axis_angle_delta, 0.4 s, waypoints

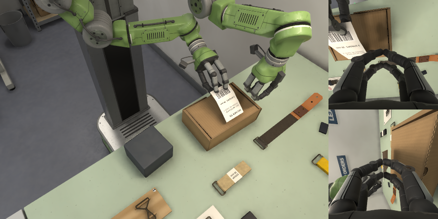R 494 102 154, 92 -17 -34, -35 1 -94, 0, tips 18 -6 145, 18 6 145, -18 6 146, -18 -6 146. L 579 185 155, -6 -2 -100, 19 98 -3, 0, tips 18 6 146, 18 -7 146, -18 -6 146, -18 7 146. Base. Camera 821 -357 785, -47 34 -81, 59 81 -1

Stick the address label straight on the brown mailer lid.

right position: 0.0 0.1 -1.8; thumb: 0.0 0.7 -0.3; index: 0.0 -0.9 -0.3; middle: 0.0 -1.0 -0.5; ring: 0.0 1.3 -0.6
left position: -1.0 -4.8 -1.6; rotation: 0.07 0.33 -0.94 9.2; thumb: 0.0 -0.2 -0.1; index: 0.0 0.4 -0.2; middle: 0.0 0.3 -0.2; ring: 0.0 -0.4 -0.1
base: 0.0 0.0 0.0
